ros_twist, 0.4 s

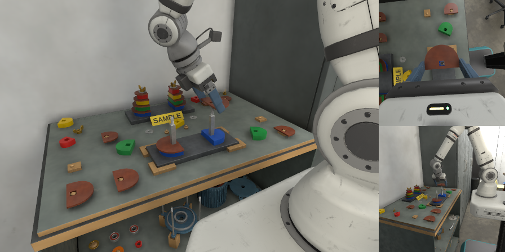R 445 -29 147, -3 -49 -87, -100 5 1, 85. Base. Camera -33 296 372, 78 -42 -46, -48 -88 -1

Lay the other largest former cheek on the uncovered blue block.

twist: {linear: {x: 0.000, y: 0.001, z: -0.010}, angular: {x: -0.01, y: 0.00, z: 0.00}}
gripper: {position: 0.075}
cmd_vel: {linear: {x: 0.000, y: 0.000}, angular: {z: 0.000}}
